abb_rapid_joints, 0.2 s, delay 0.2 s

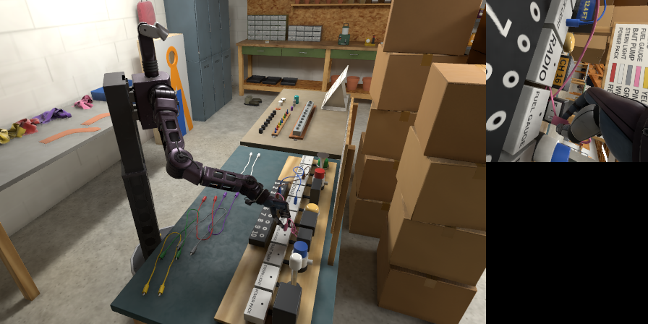R joints -13 62 1 74 1 -30 12, 390 -660 91, 0 -80 -60, 100 0 0, 2, tips 14 29 104, 13 51 105, 6 38 53, -8 35 48, -18 35 44. Torso joints 743. Base. Camera -35 -1387 838, 30 81 -50, 94 -35 -2
MoveAbsJ [-12.5,61.8,0.9,73.8,1.0,-30.3,12.1], vmax, fine, tool0;
g_MoveTo 2.2;
Set_thumb [14.0,29.4,104.0];
Set_index [13.1,50.9,105.0];
Set_middle [5.8,37.6,53.3];
Set_ring [-8.4,35.5,47.6];
Set_little [-18.5,35.0,43.7];
Set_torso [743.3];
Set_base [0.0,0.0,0.0];

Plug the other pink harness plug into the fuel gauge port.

MoveAbsJ [-11.8,56.7,4.0,72.6,-8.5,-28.8,13.5], vmax, fine, tool0;
g_MoveTo 0.0;
Set_thumb [14.0,36.0,101.9];
Set_index [14.1,44.3,102.9];
Set_middle [5.8,37.6,53.5];
Set_ring [-8.5,35.4,47.4];
Set_little [-18.2,35.0,43.9];
Set_base [0.1,0.1,0.0];
